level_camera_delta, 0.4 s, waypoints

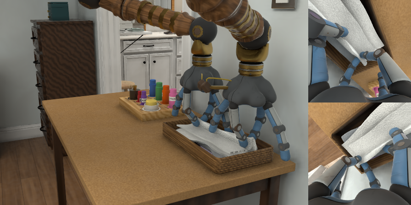R 241 345 848, 0 100 0, 79 0 61, 3, tips 0 -4 178, 117 0 176, 0 18 177, -117 0 176. L 142 351 1025, -1 100 1, -79 0 -62, 4, tips 0 13 175, 117 0 176, 0 -10 173, -117 0 177. Base. Camera 408, 0 27 96, 100 0 0

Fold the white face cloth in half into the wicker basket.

R500500500500501500542t500472500i527500483m500514502r475500484 L500500500500501500548t500522504i527500482m500474506r471500481 B500500500
